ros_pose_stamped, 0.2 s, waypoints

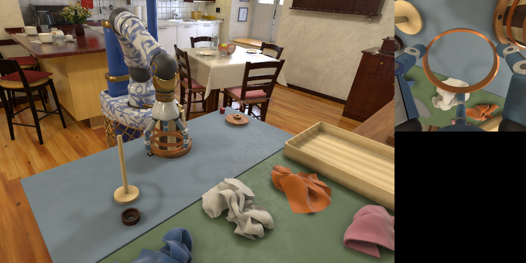R 549 -187 151, 1 -1 -100, 5 100 -1, 122, tips 0 -68 146, 60 36 147, -60 36 145. Base. Camera 1162 -596 598, -65 58 -49, 65 76 4
pose: {position: {x: 0.5492, y: -0.1875, z: 0.1513}, orientation: {x: 0.023, y: 1.000, z: -0.005, w: 0.006}}
gripper: {position: 0.1224}
thumb: {thumb_x: 0.0000, thumb_y: -0.0678, thumb_z: 0.1457}
index: {index_x: 0.0601, index_y: 0.0356, index_z: 0.1466}
middle: {middle_x: -0.0597, middle_y: 0.0365, middle_z: 0.1452}
base: {forward: 0.0000, left: 0.0000, turn_left: 0.000}

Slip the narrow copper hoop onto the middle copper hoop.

pose: {position: {x: 0.5216, y: -0.1786, z: 0.1960}, orientation: {x: 0.022, y: 1.000, z: -0.003, w: 0.002}}
gripper: {position: 0.1077}
thumb: {thumb_x: 0.0000, thumb_y: -0.0543, thumb_z: 0.1467}
index: {index_x: 0.0480, index_y: 0.0278, index_z: 0.1487}
middle: {middle_x: -0.0461, middle_y: 0.0267, middle_z: 0.1473}
base: {forward: 0.0000, left: 0.0001, turn_left: 0.000}
